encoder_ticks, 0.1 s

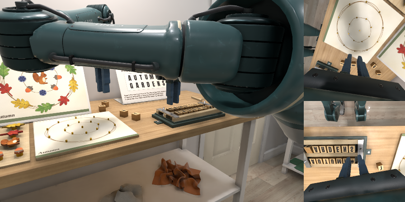R joints 91 0 -82 88 -90 99 74, 391 86 73, 0 -1 -100, -23 97 -1, 21. L joints 94 58 -78 97 -85 104 -31, 464 302 119, -1 -2 -100, 95 30 -1, 18. Torso joints 277. Base. Camera -133 480 234, 83 -49 -25, -51 -86 2
3078,2047,1118,3047,1026,3170,2893,21,3114,2703,1165,3156,1085,3237,1691,18,277,0,0,2048

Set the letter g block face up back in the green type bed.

3072,2130,1124,3137,1035,3178,2671,21,3114,2703,1165,3156,1084,3237,1691,18,277,0,0,2048
